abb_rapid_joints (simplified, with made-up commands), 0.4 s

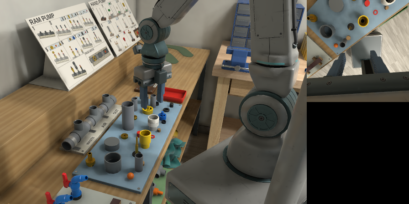R joints -16 7 -1 134 0 40 16, 381 90 1018, 0 -1 -100, 1 -100 1, 54. Torso joints 564. Base. Camera -204 589 1433, 67 -57 -48, -64 -77 4
MoveAbsJ [-16.5,6.8,-0.6,133.7,-0.5,39.7,15.8], v10, fine, tool0;
g_MoveTo 54.0;
Set_torso [563.7];
Set_base [0.0,0.0,0.0];

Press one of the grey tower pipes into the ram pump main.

MoveAbsJ [-24.3,17.5,2.1,137.0,-1.5,25.3,27.4], v300, fine, tool0;
g_MoveTo 43.0;
